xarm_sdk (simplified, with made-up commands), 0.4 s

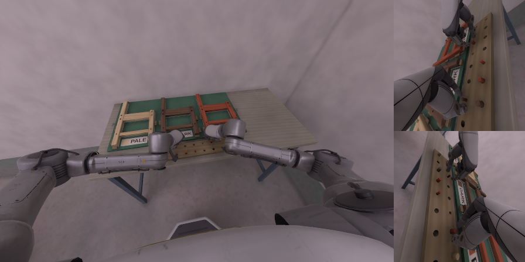R 555 -176 31, 25 -19 -95, 61 79 0, 9, tips 16 32 134, 16 68 135, 7 47 80, -11 43 71. L 554 31 28, 23 21 -95, -69 73 0, 10, tips 16 -32 134, 17 -69 136, 7 -47 80, -11 -43 71. Base. Camera 131 -14 638, 63 -11 -77, -17 -98 0
right.set_servo_cartesian([555.2, -176.1, 30.9, -179.8, 18.2, 142.5])
right.set_gripper_position(78)
right.move_thumb(15.5, 32.0, 134.1)
right.move_index(16.4, 68.2, 135.1)
right.move_middle(6.6, 47.3, 80.4)
right.move_ring(-10.6, 43.4, 71.0)
left.set_servo_cartesian([553.6, 31.4, 28.2, -179.9, 18.2, -136.5])
left.set_gripper_position(79)
left.move_thumb(15.5, -32.2, 134.3)
left.move_index(16.8, -69.0, 135.7)
left.move_middle(6.7, -47.1, 80.0)
left.move_ring(-11.0, -43.3, 71.0)
base.move(0.0, 0.0, 0.0)

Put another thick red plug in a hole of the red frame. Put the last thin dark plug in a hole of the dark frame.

right.set_servo_cartesian([555.0, -176.3, 21.6, -179.9, 18.1, 142.4])
right.set_gripper_position(82)
right.move_thumb(15.6, 32.5, 134.1)
right.move_index(16.2, 68.9, 135.2)
right.move_middle(6.5, 47.1, 80.3)
right.move_ring(-10.6, 43.9, 70.6)
left.set_servo_cartesian([553.9, 31.3, 21.4, -179.9, 18.1, -136.5])
left.set_gripper_position(83)
left.move_thumb(15.3, -32.2, 134.3)
left.move_index(16.2, -69.6, 135.7)
left.move_middle(6.4, -47.3, 79.8)
left.move_ring(-11.0, -43.8, 70.6)
base.move(-0.1, 0.0, 0.0)
